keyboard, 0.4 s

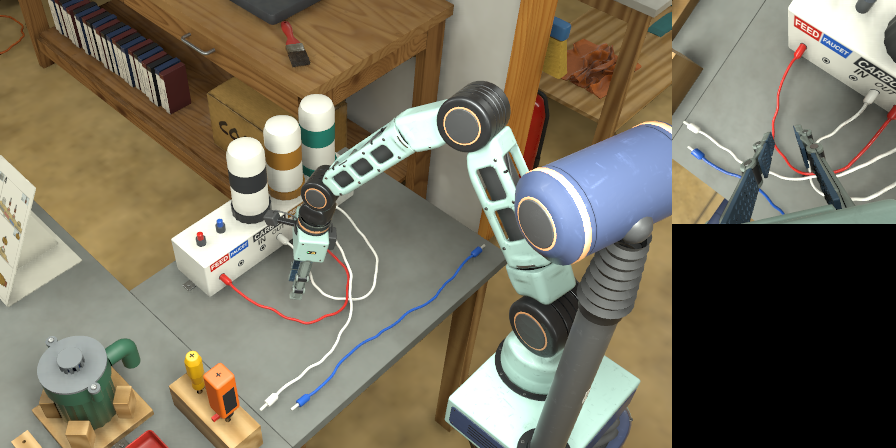R -87 1315 1065, -22 98 -1, -7 -1 100, 36. Base. Camera 1422, 0 73 68, 100 0 0

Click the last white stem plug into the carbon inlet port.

> a19 f6 s87 q17
